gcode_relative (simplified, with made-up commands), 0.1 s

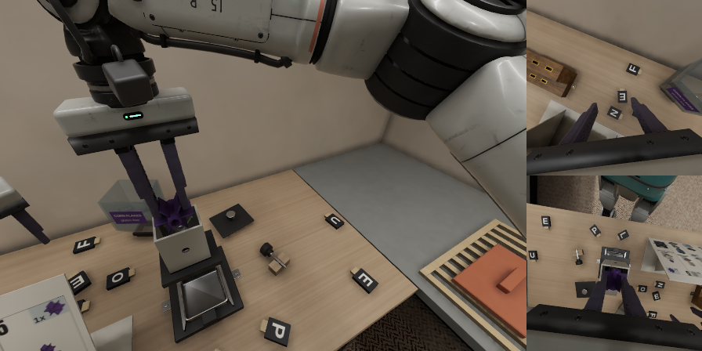R 414 87 331, 0 0 -100, -28 96 0, 31. L 474 424 198, 20 22 -95, 74 -67 0, 78. Base. Camera 156 -16 560, 79 -15 -59, -19 -98 0

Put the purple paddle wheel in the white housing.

T1 G91 G1 X-0.1 Y0.0 Z-5.0 A0.0 B0.2 C-0.2 S0.0
